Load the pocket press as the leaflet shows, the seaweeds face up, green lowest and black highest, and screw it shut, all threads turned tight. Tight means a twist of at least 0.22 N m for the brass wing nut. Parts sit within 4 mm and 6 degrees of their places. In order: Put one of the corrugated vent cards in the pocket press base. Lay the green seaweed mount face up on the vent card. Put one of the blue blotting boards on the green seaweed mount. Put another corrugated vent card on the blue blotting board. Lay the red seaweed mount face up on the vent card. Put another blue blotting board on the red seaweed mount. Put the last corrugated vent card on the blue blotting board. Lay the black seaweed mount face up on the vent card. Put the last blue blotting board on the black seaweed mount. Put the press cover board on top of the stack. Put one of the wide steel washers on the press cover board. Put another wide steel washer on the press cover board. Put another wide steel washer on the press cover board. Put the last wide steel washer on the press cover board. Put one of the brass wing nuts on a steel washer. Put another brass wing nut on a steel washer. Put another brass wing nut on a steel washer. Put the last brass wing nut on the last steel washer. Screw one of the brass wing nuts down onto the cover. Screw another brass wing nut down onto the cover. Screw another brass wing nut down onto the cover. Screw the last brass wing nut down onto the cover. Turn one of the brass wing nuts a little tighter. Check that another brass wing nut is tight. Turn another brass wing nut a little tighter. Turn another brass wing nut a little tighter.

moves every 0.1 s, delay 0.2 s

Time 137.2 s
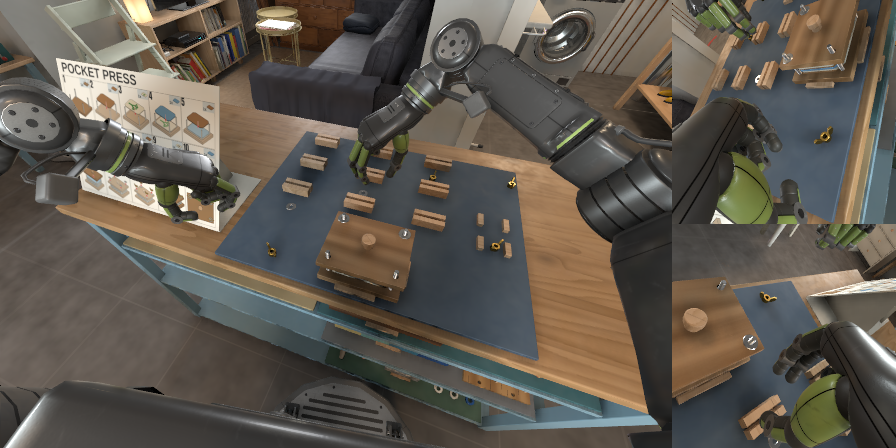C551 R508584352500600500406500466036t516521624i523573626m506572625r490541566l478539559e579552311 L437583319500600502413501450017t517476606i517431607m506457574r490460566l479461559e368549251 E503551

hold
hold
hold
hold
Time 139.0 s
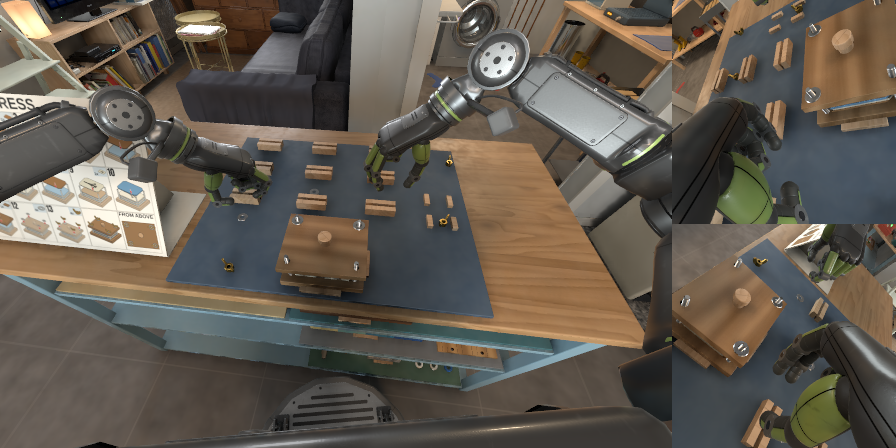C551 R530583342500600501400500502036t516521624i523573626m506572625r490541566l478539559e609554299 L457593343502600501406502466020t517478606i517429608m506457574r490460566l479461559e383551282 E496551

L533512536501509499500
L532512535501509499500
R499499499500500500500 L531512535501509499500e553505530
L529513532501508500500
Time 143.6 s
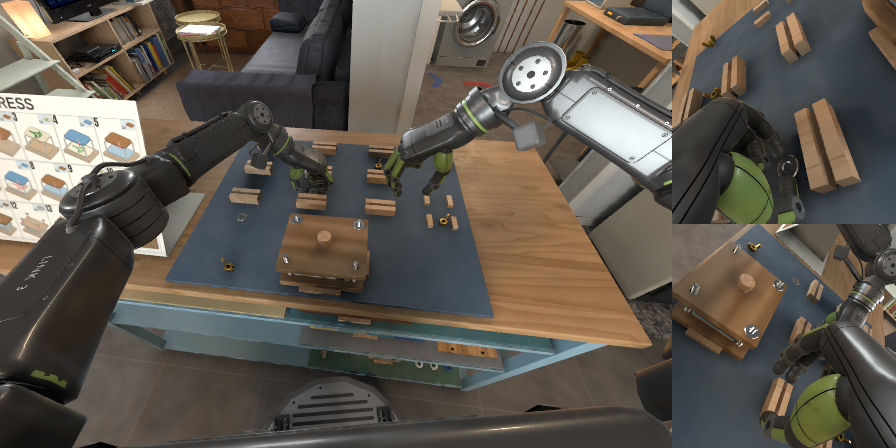C551 R536584340500600500401500511036t516521624i523573626m506572625r490541566l478539559e615554293 L485618374504600500400504494009t517471607i518439608m507457574r490460566l479461559e428565309 E496551

Lm500500497r500500497l501499498
hold
L499498499t500497498m500500497r500500497l500500498
L500495499m500500497r500500497l500500498
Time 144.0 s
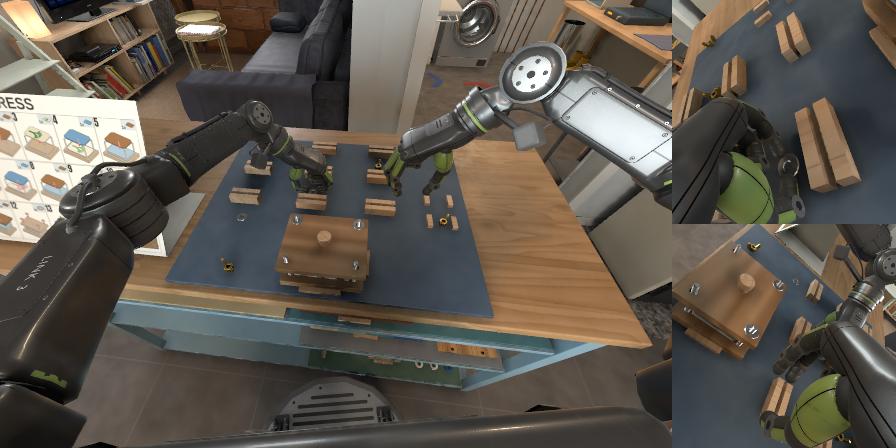C551 R536584340500600500401500511036t516521624i523573626m506572625r490541566l478539559e615554293 L485618374504600500400504494008t518471607i518438609m507457570r490460562l479460556e428565309 E496551

L500490498
L500481498m500500497r500499498l500499498
L499472498
L499461495
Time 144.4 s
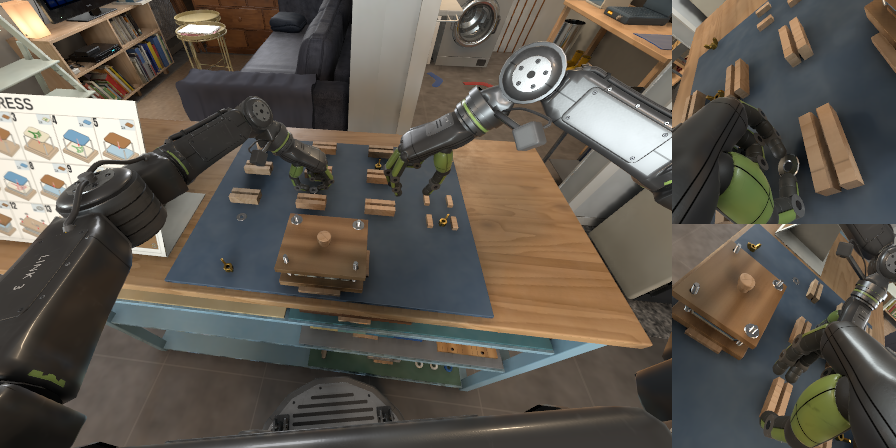C551 R536584340500600500401500511036t516521624i523573626m506572625r490541566l478539559e615554293 L485616374504600499400504494008t518470607i518438609m507457567r490460559l479460553e428564309 E496551

L498456490m500499499r500499499l500499500
L496461476e473479494
L495471460e460484487
L493484450e457495482
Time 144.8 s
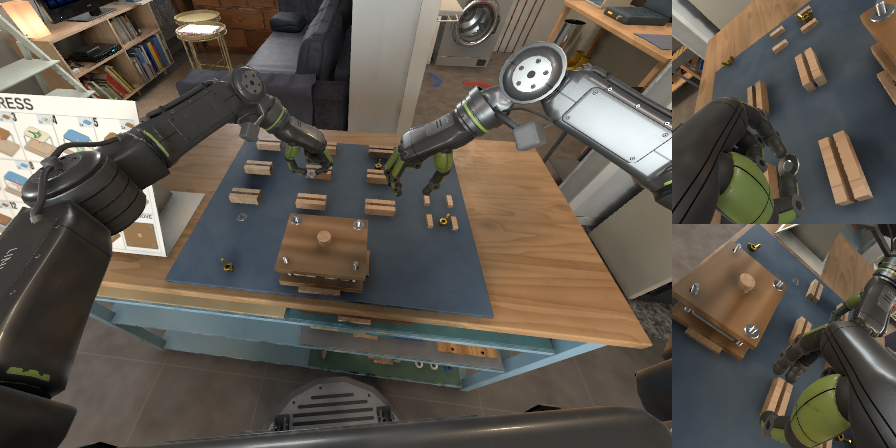C551 R536584340500600500401500511036t516521624i523573626m506572625r490541566l478539559e614554293 L485598369504600500400504494008t518470607i518438609m507456564r490458558l478459552e420555308 E496551

R498498499 L493492446500500500500e460500480
L493495446e465498480
L494497446e468498479
L494495446499500500500e470496478
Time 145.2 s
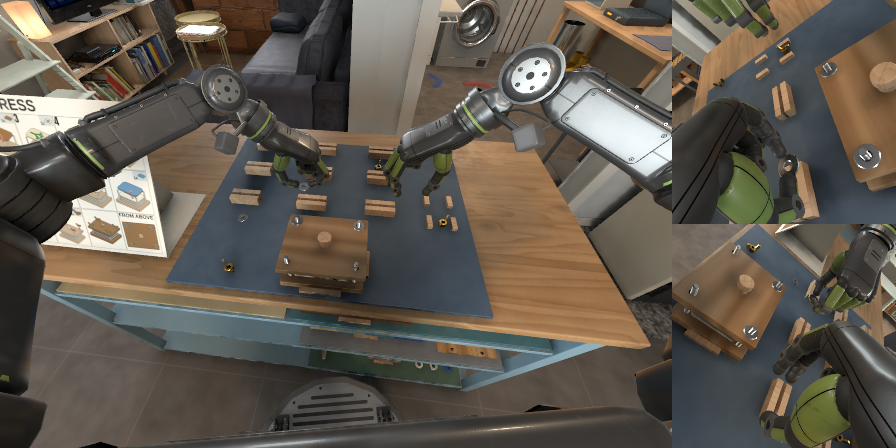C551 R536584340500600500401500511036t516521624i523573626m506572625r490541566l478539559e615554293 L483594351503600501400504494009t518470607i518438609m507456564r490458558l478459552e406554301 E496551

L494496446e474495479
L494494448
L495496453
L496499464
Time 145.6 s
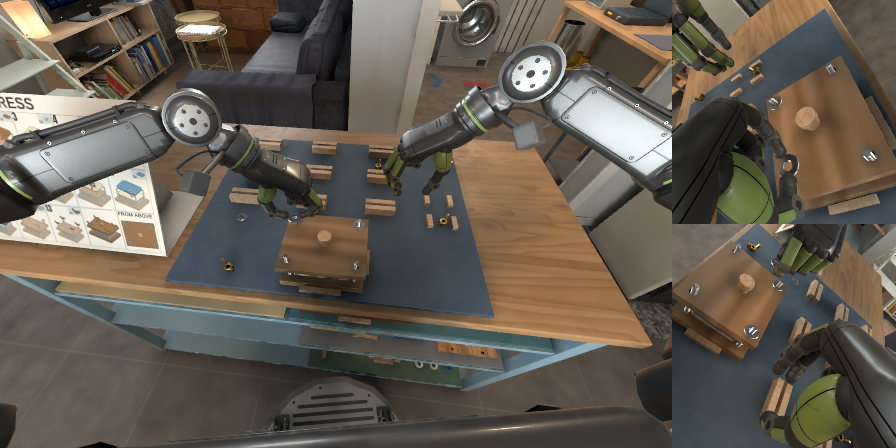C551 R536583340500600500401500511036t516521624i523573626m506572625r490541566l478539559e615554293 L481591328503600501400503493009t518470607i518438609m507456564r490458558l478459552e393551292 E496551

L497502478
L499502490
hold
L500500499
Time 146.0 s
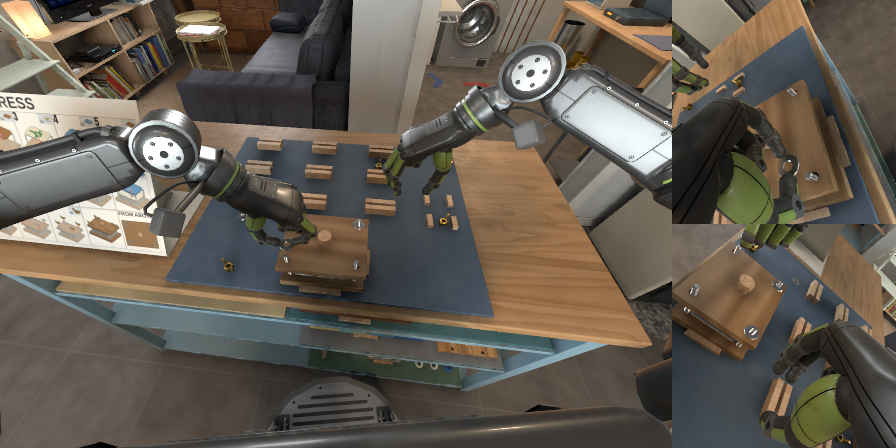C551 R536583340500600500401500511036t516521624i523573626m506572625r490541566l478539559e615554293 L480592316503600501400503493009t518470607i518438609m507456564r490458558l478459552e386551286 E496551

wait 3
R500499499 L500499499
hold
hold
L499504498
L497509497500500499500
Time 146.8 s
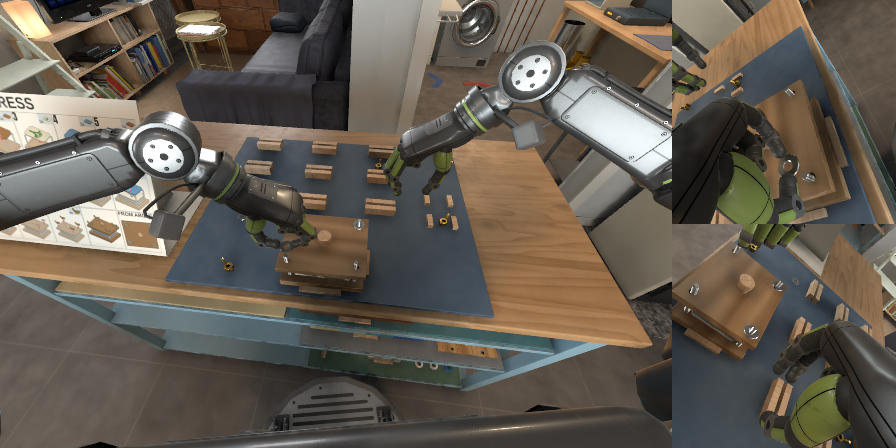C551 R536583340500600500401500511036t516521624i523573626m506572625r490541566l478539559e615554293 L480592315503600500400503494009t518470607i518438609m507456564r490458558l478459552e386551285 E496551

L495511496
L495510497501500498500
L498507499
L501504500
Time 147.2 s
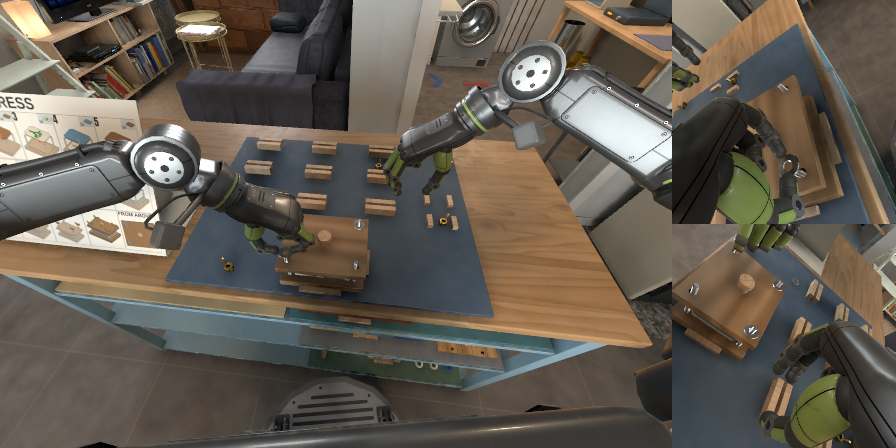C551 R536583340500600500401500511036t516521624i523573626m506572625r490541566l478539559e615554293 L478596314505600501400505494009t518470607i518438609m507456564r490458558l478459552e384554283 E496551

L502502501
L501502501
L501501501
hold
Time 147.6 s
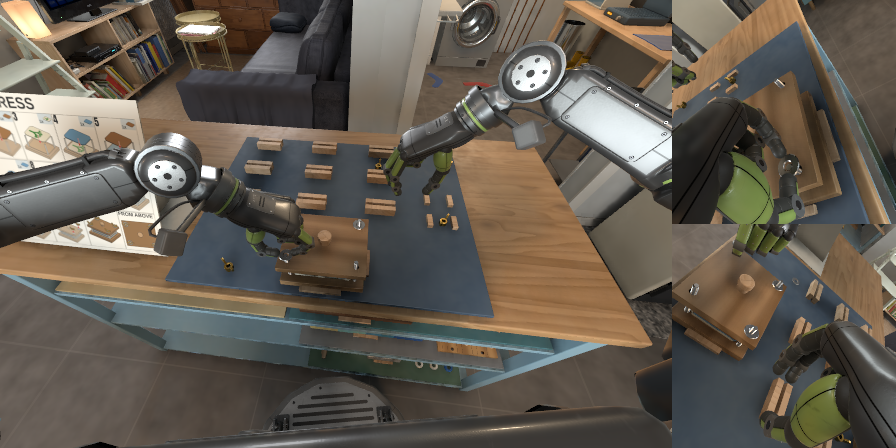C551 R536583340500600500401500511036t516521624i523573626m506572625r490541566l478539559e615554293 L479598315505600501400505494009t518470607i518438609m507456564r490458558l478459552e384554283 E496551

L500500500
L499501499
L499501498
hold
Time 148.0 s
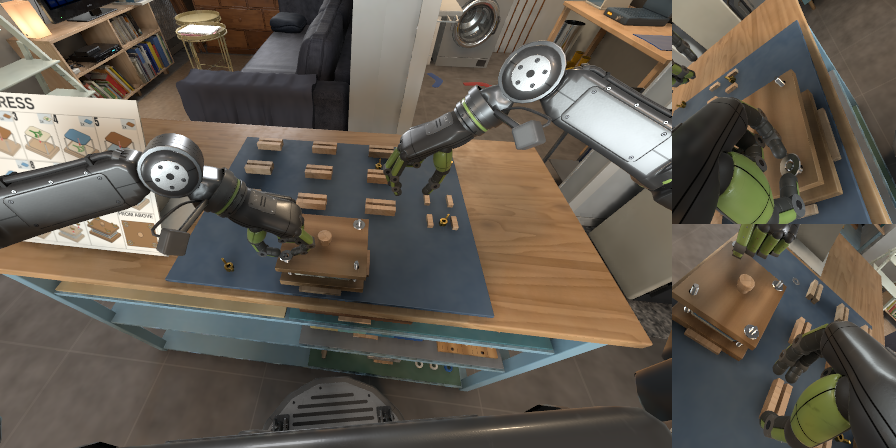C551 R536583340500600500401500511036t516521624i523573626m506572625r490541566l478539559e615554293 L479598315505600501400506494008t518470607i518438609m507456564r490458558l478459552e385555283 E496551

L501500498
hold
L501500499
L500501499
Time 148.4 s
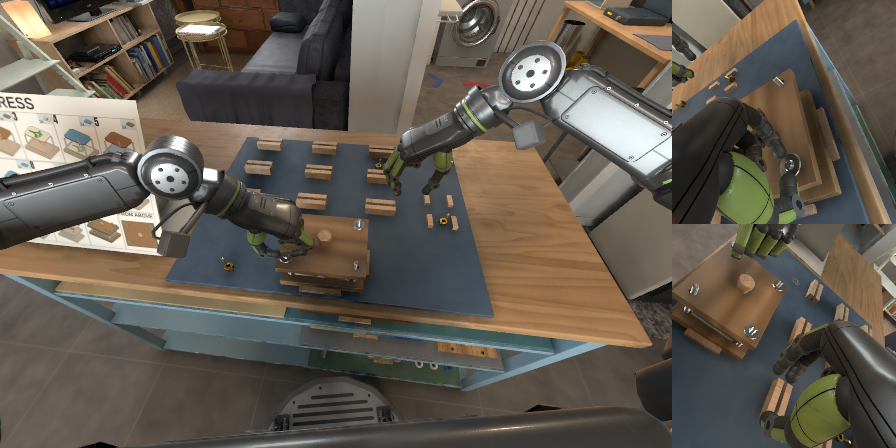C551 R536583340500600500401500511036t516521624i523573626m506572625r490541566l478539559e615554293 L479599315505600501400505494008t518470607i518438609m507456564r490458558l478459552e385555283 E496551

hold
hold
hold
L500502499
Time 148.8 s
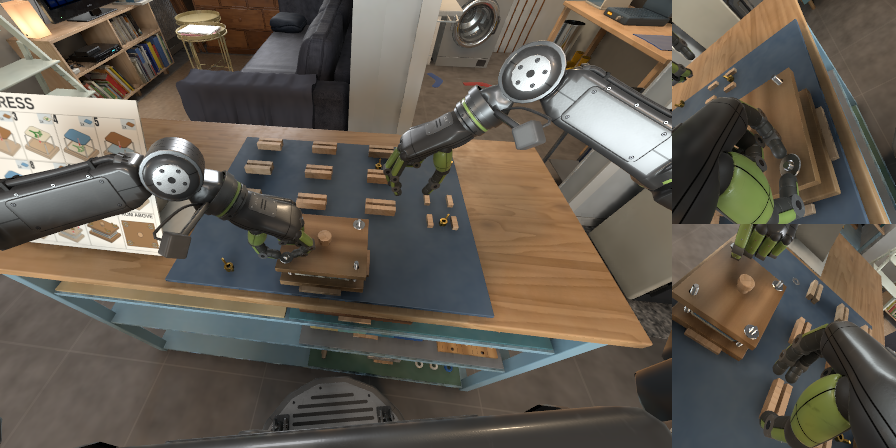C551 R536583340500600500401500511036t516521624i523573626m506572625r490541566l478539559e615554293 L479600315505600501400505494008t518470607i518438609m507456564r490458558l478459552e385555283 E496551

L500505499t499498499i500505498
L500505499t500499499i500502499
Lt500501500i500499500
L500499499500500500500t500504500i500497500
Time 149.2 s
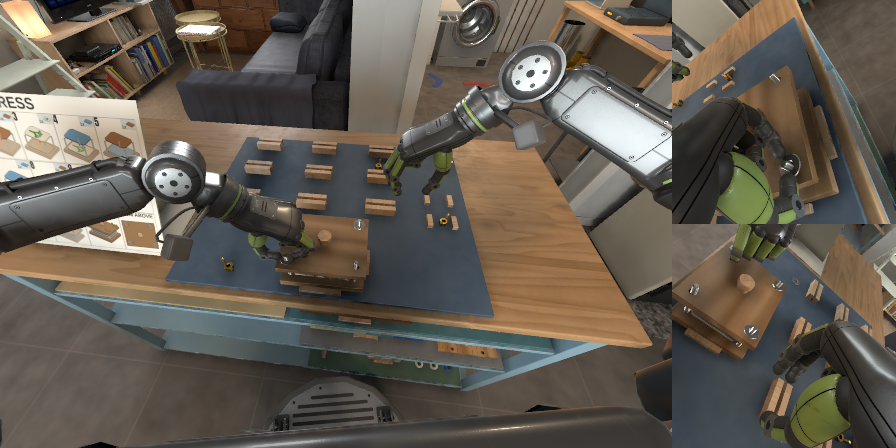C551 R536583340500600500401500511036t516521624i523573626m506572625r490541566l478539559e615554293 L479601315505600501400505494008t518470607i518438609m507456564r490458558l478459552e385556283 E496551

Lt500506500i500494500
Lt499508501i499492499m500501504r500500502l500501502
Lt499506500i499495499m500501507l500502505
Lt499502499m500501507r500501506
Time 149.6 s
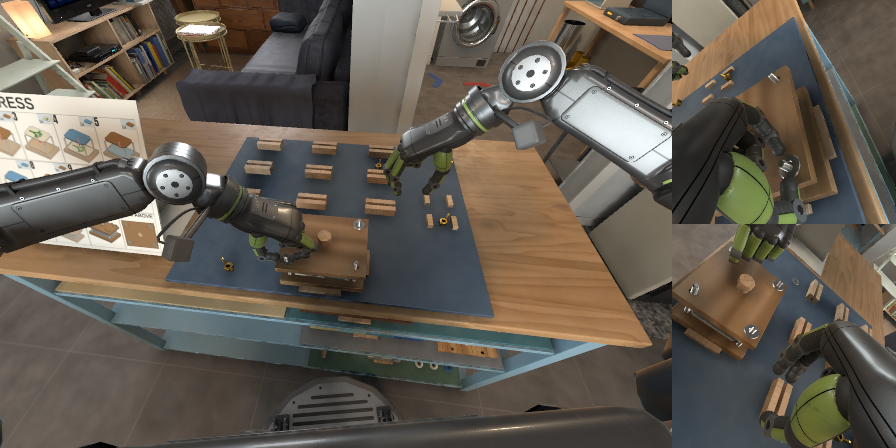C551 R536583340500600500401500511036t516521624i523573626m506572625r490541566l478539559e615554293 L479601315505600500400505494015t518475607i518434609m507456564r490458558l478459552e385556283 E496551

Lm500500506l500500503
Lt500497500r500501505l501500502
hold
hold
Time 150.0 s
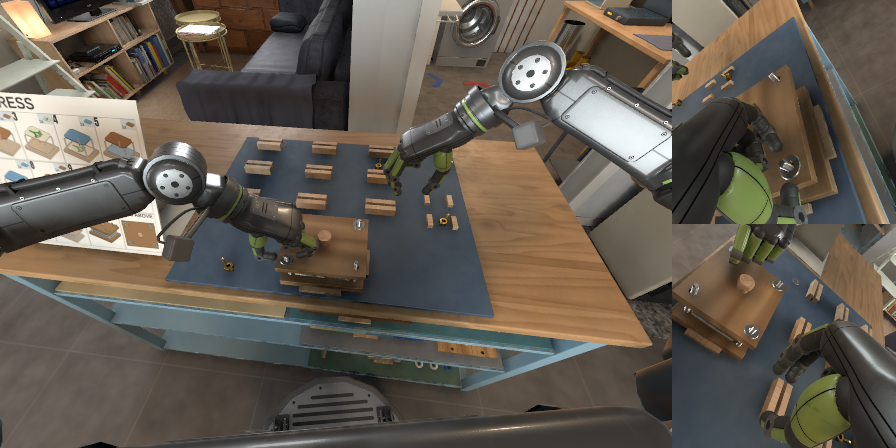C551 R536583340500600500401500511036t516521624i523573626m506572625r490541566l478539559e615554293 L479601315505600500400505494019t517478606i517431608m507457573r490459563l478460557e385556283 E496551

Lt500499500l500500501
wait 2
Rt499499500i500502500
Rt499492502i499510502m500492496
Rt499481501i496522501m499478479 Lr500500501
Rt500472500i495527499m500472459
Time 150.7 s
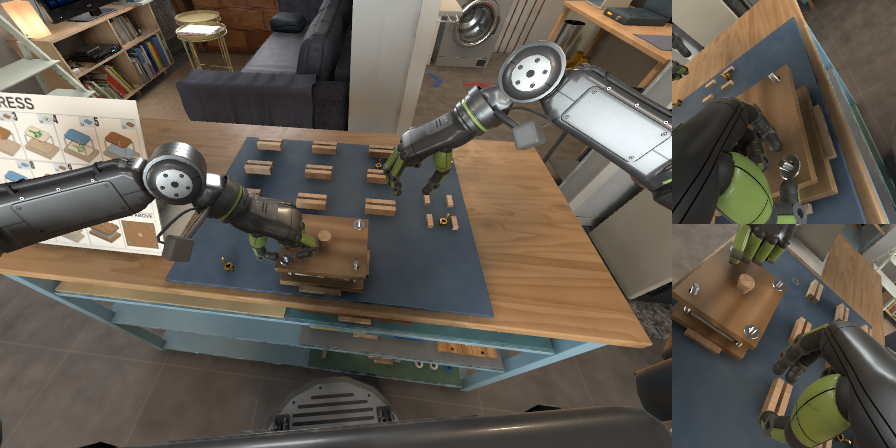C551 R536583340500600500401500511037t515521624i523573626m506572625r490541566l478539559e615554293 L479601315505600500400505494017t517476607i517431608m507457574r490460565l479460559e385556283 E496551

Rt500475497i494522496m501481459
Ri495512497m501493475
Rm501500488
Rm500500495
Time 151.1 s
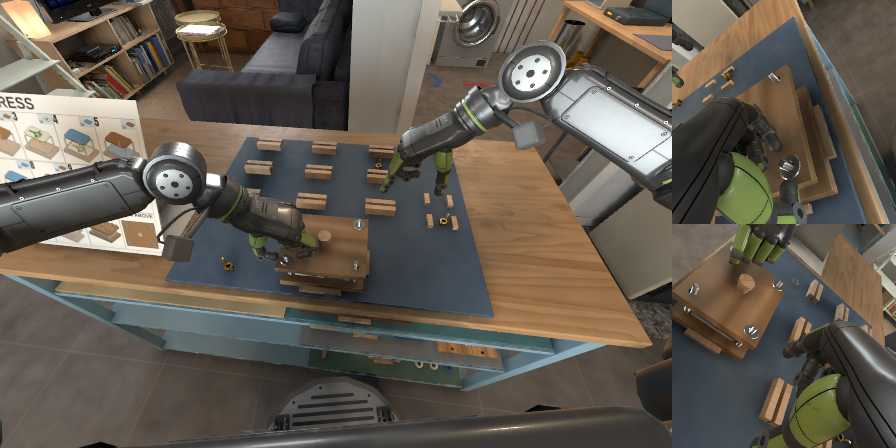C551 R536583340500600500401500511063t515494625i518602625m506544587r490541566l478539559e615554293 L479601315505600500400505494017t517476607i517431608m507457574r490460566l479460559e385556283 E496551

hold
hold
Rm500500499
R498498499t501512502i500488502 L500498499
R489496500t501516500i500483499 L500490499
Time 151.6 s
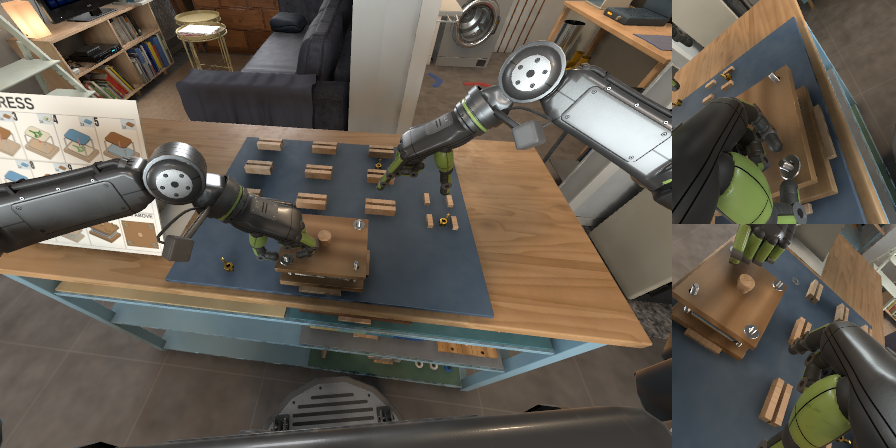C551 R536583340500600500401500511071t514488623i515605624m506543575r490541566l478539559e615554293 L479601315505600500400505494017t517476607i517431608m507457574r490460566l479460559e385556283 E496551

R478496502t501515498i500484497 L498483500
R465502504t500511492i500488487 L490480501500501501500e496490496
R455509505t501512484i501488484 L480482503500502501500e491489490
R449512506500500501500t500510485i501490487 L467485505500503501500
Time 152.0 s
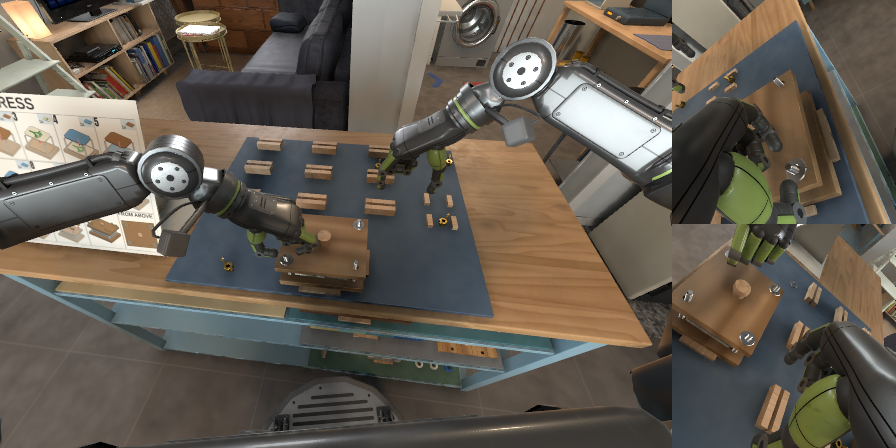C551 R531583341500600500401500511048t515503623i515589623m506543574r490541566l478539559e612554296 L479598315505600501400505494017t517476607i517431608m507457574r490460566l479460559e384555283 E496551

R448513505t500512490i501491494e465505525 L457489506500504501500
R448511505t499502499i499500500e462501524 L453489507500504501500
R449512505t501507498i501495498m500500498r500500498l501500498e462502521 L452490507500504501500
R450513506t500501499i500498499m500501500r500499500l501500500e459506519 L453491507500504501500
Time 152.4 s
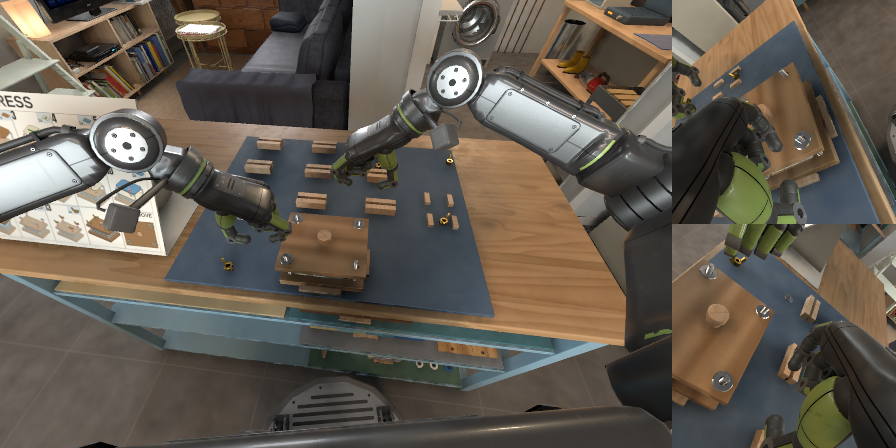C551 R508588344499600500401499511025t516518607i516574608m506543574r490541566l478539559e594556309 L463591318504600501400504499017t517476607i517431608m507457574r490460566l479460559e378552273 E496551

R449512506501500501500t500506497i501492497m500500498r500500498l500500499e459505516 L454489507500504502500
R450513506t500501500i500500501m500500501r500500501l500500501e457503514 L454490507500504502500
R450512506501500501500t500502500i500497500m500499500r500500499 L454490508500504502500
R450512506t501508498i501493498m500500498r500500498l500500498 L456491507500504502500
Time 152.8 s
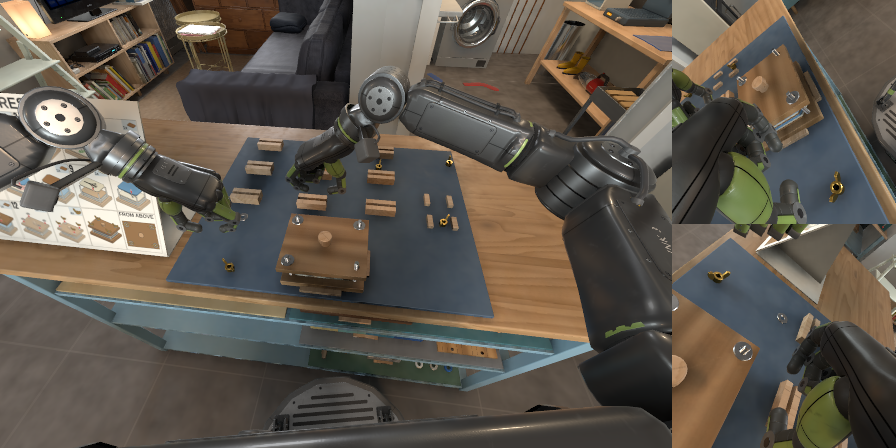C551 R489594346499600500401499511021t516521606i517571606m506544573r490540565l479539559e581557316 L445588320503600500400503504017t517476607i517431608m507457574r490460566l479460559e375551267 E496551

R450512505500500502500t501500500i500502501m500500501r500500501l500500501 L462491506500503502500
R451512505 L472493504500503501500
R452512506i499506502r500500502 L482495503500502501500
R455513505e453499495 L492497501
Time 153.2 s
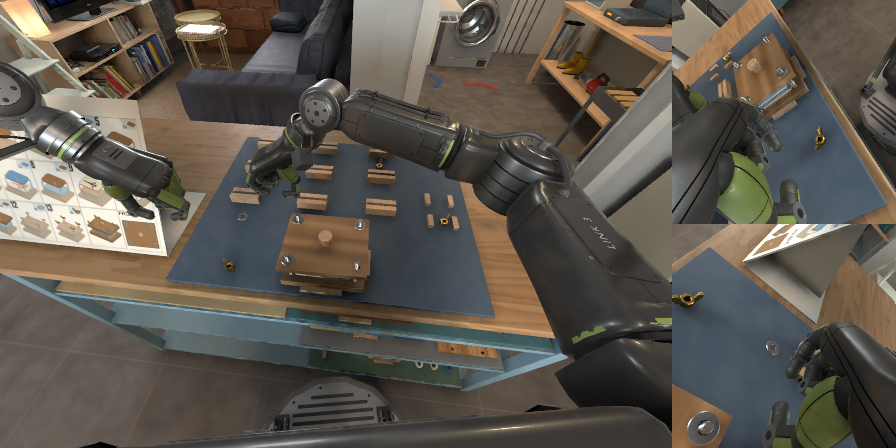C551 R467599349498600499401498511012t517527605i518566606m506543572r490540564l478539558e561559319 L426584323501600500400501509017t517476607i517431608m507457574r490460566l479460559e373550263 E496551

R463513504e459495494
R478515503502500501500e475499495
R492516501 L502499499
R500510500
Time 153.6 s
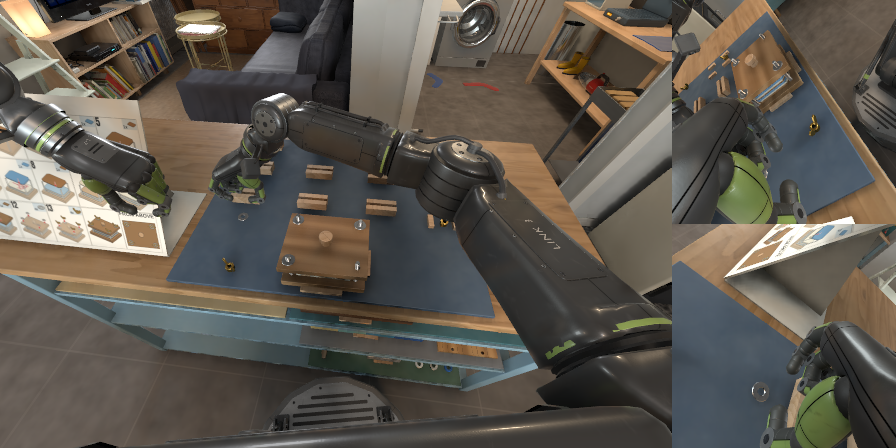C551 R448605351498600499401498511019t517523606i517571608m506543574r490540566l478539560e541559318 L421583324500600500401500511017t517476607i517431608m507457574r490460566l479460559e373550262 E496551

hold
hold
L500499499
hold
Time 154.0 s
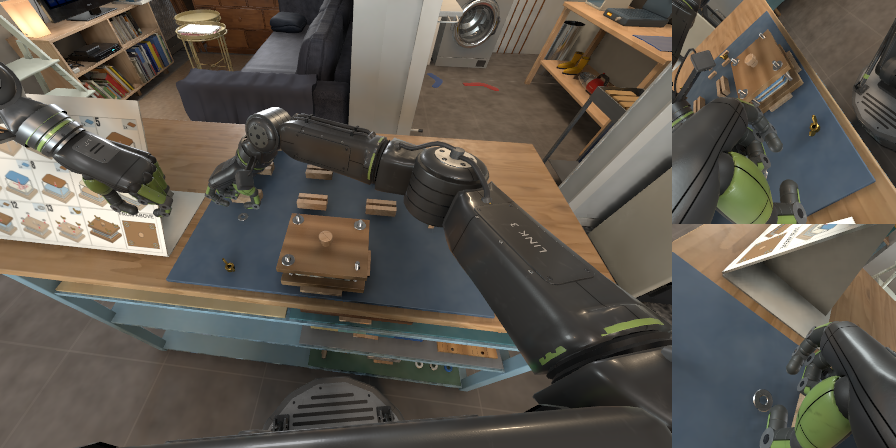C551 R445610352497600500401497511019t517523606i517572608m506543574r490540566l478539560e538561317 L421583324500600500401500511017t517476607i517431608m507457574r490460566l479460559e373550263 E496551

hold
R502498499 L502498499
R503498499
hold
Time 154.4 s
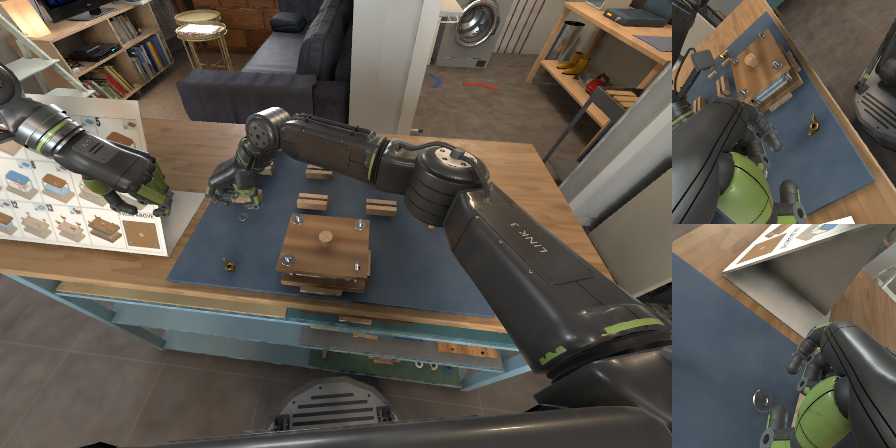C551 R445610351497600500401497511019t517523606i517572608m506543574r490540566l478539560e538561317 L421583324500600500401500511017t517476607i517431608m507457574r490460566l479460559e373550263 E496551

hold
R501500499
R502506500500501500500
R502513500499502500500
R502516500
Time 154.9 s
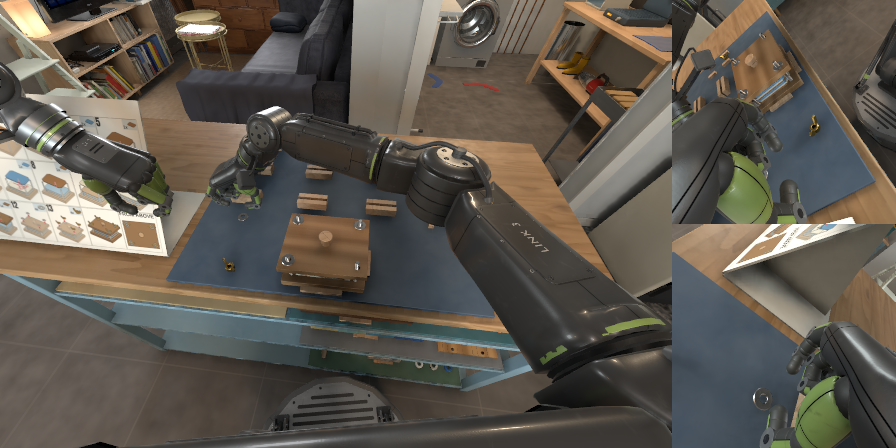C551 R446610352497600500401497511019t517523606i517572608m506543574r490540566l478539560e539561317 L421583324500600500401500511017t517476607i517431608m507457574r490460566l479460559e373550263 E496551

R502516499
R501512499
R501508499
R501503499
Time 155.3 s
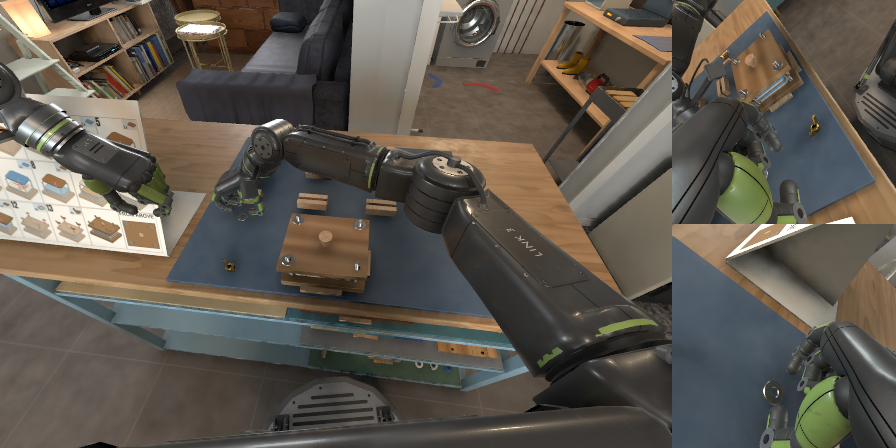C551 R446617352497600499401497513019t517523606i517572608m506543574r490540566l478539560e539566316 L421583324500600500401500511017t517476607i517431608m507457574r490460566l479460559e373550263 E496551

R501500499
hold
hold
hold
R501499499
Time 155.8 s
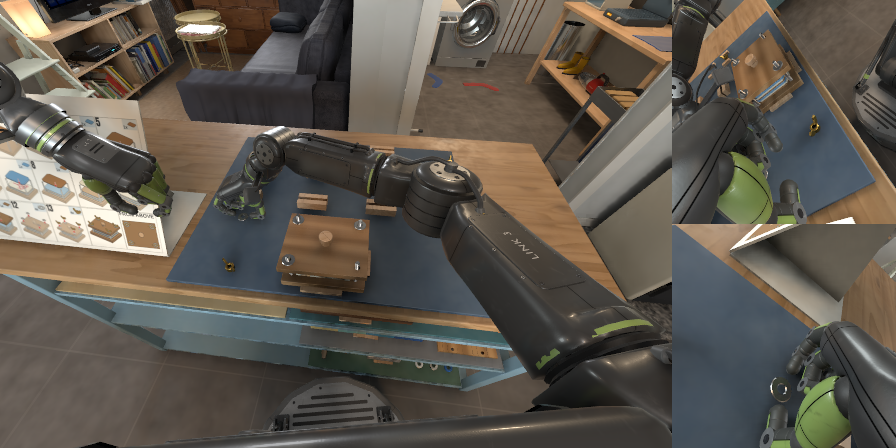C551 R446619352497600500401497513019t517523606i517571608m506543574r490540566l478539560e538566316 L421583324500600500401500511017t517476607i517431608m507457574r490460566l479460559e373550263 E496551

R501500499
hold
R501501499t500505500i500495500
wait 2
R501500499i500495500
hold
Rt500497500i501495500
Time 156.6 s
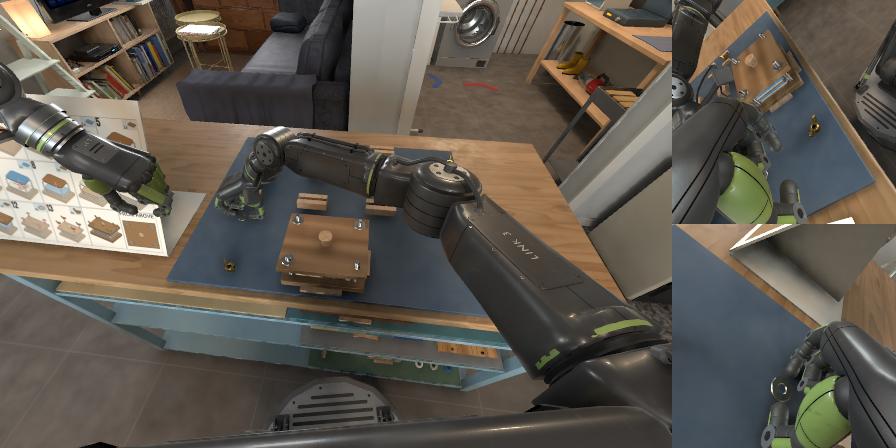C551 R446619352497600500401497513014t517526606i517567608m506543574r490540566l478539560e538566316 L421583324500600500401500511017t517476607i517431608m507457574r490460566l479460559e373550263 E496551

Ri501495500
Ri501495500 L502499499
Ri500495500
Ri500495500
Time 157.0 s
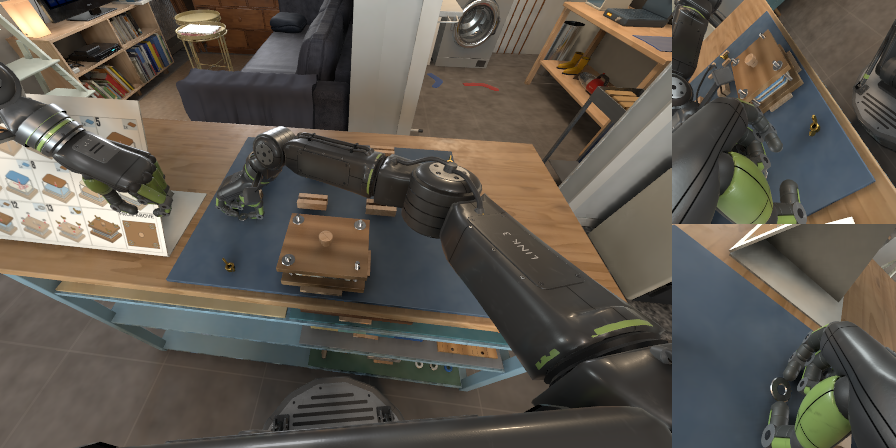C551 R446619352497600500401497513013t517525606i518562608m506543574r490540566l478539560e538566316 L421583324500600500401500511017t517476607i517431608m507457574r490460566l479460559e373550263 E496551

Ri500495500
Ri501495500
Ri500499500
Rt500503500i500498499m500500499r500500499l501500499
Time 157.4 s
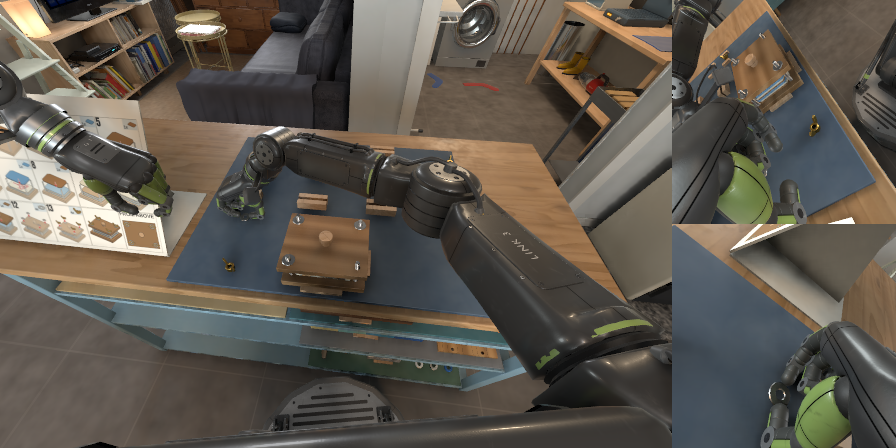C551 R446619352497600499401497513011t517524606i518558608m506543574r490540566l478539560e538566316 L422583324500600500401500511017t517476607i517431608m507457574r490460566l479460559e373550263 E496551

Rt500505499i500498498m500500497r500500497l501500497
Rt500504499
Ri501495498m500500497r500500497l501500497
Rm500500497r500500497l500500497
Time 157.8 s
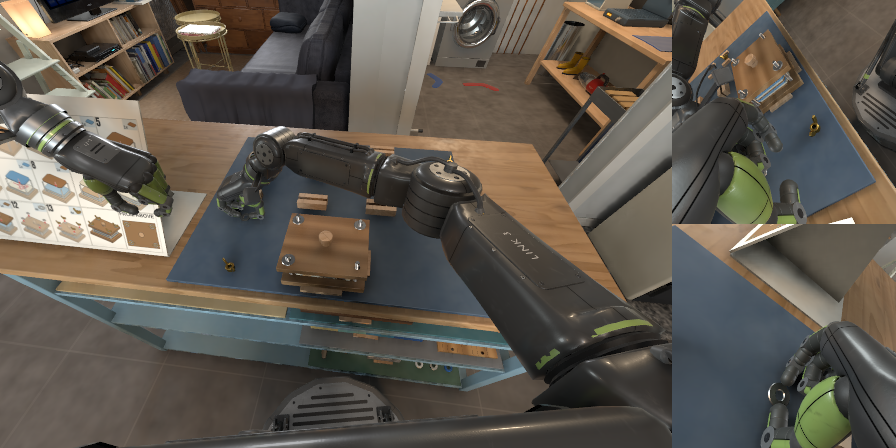C551 R446619352497600499401497513011t517525606i518558608m506544572r490540564l479539558e538566317 L422583324500600500401500511017t517476607i517431608m507457574r490460566l479460559e373550263 E496551

Rm500500497r500500497
hold
Rm500500497r500501497l500501498
R501497499
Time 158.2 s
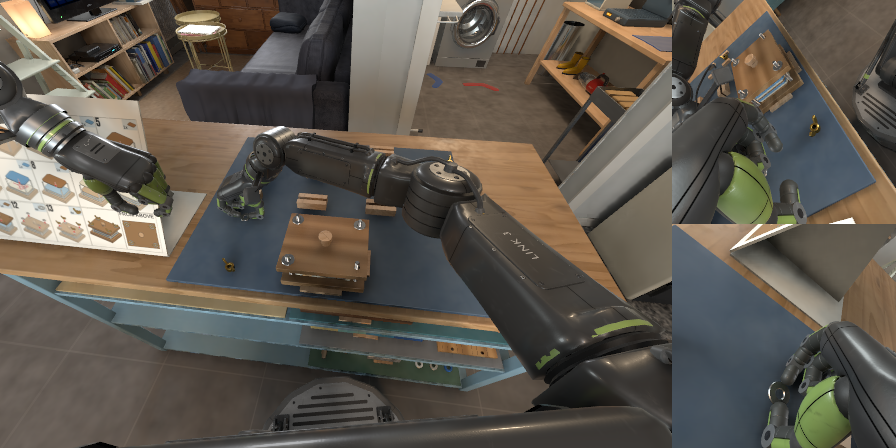C551 R446619352497600499401497513010t517525607i518558608m506544569r490540561l479539555e538566316 L421583324500600500401500511017t517476607i517431608m507457574r490460566l479460559e373550263 E496551

R500493499
R500484499m500501498r499501499l500501499
R500474499i501495498
R507466495t500501499i501496498m500501500
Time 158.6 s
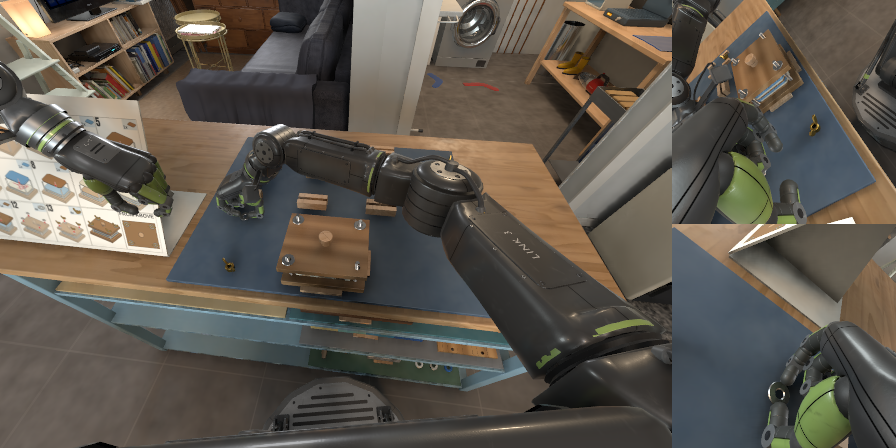C551 R446617352497600499401497513010t517526607i518558609m506544566r490541558l479540553e538566316 L421583324500600500401500511017t517476607i517431608m507457574r490460566l479460559e373550263 E496551

R517461487500499501500m500500501r500500501l501500501
R529465480500497501500m500499502r500500502e538483507
R538475474500497500500l501499502
R544484470500497500500
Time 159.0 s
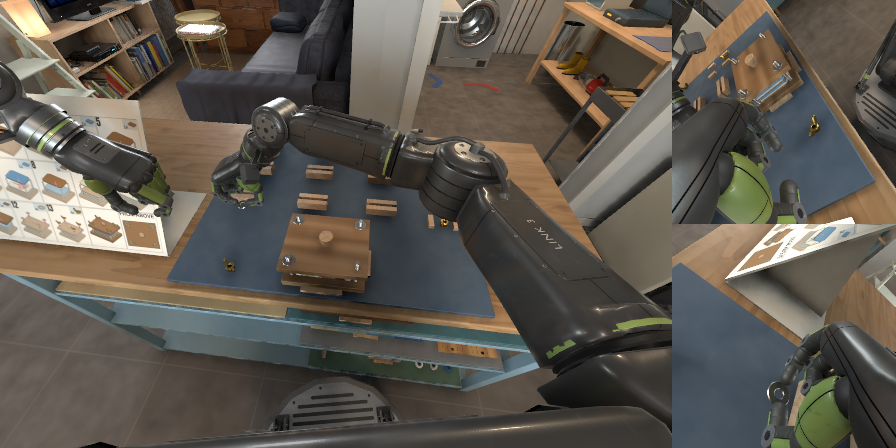C551 R451603349496600500401496511011t517525607i519558609m506545566r490541559l479541553e544560318 L422583324500600500401500511017t517476607i517431608m507457574r490460566l479460559e373550263 E496551

R545487468500496500500
R546488467500496500500t500502499r500500499l500500499
R546488467499496499500i501495497m500501499e548494491
R546487468499496499500t500503498m500501498r500501498l500501498e544491489
